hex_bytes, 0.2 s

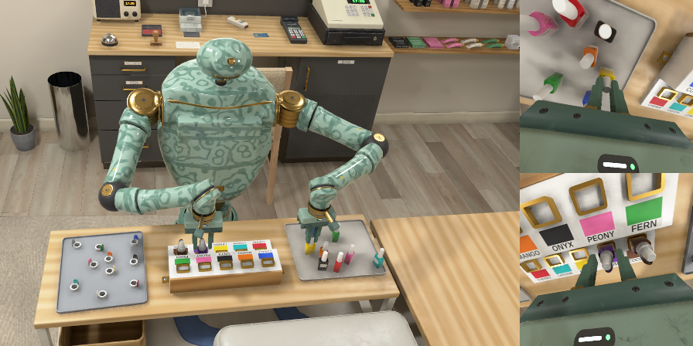R -65 1197 1117, 0 100 -1, -99 0 -16, 34. L 281 1198 1177, 0 100 -1, -97 0 -26, 14. Base. Camera 1268, 6 62 78, 100 -9 0

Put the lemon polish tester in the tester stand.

8018027F2800800800AFD7FE8037F4800800800FFF800800800
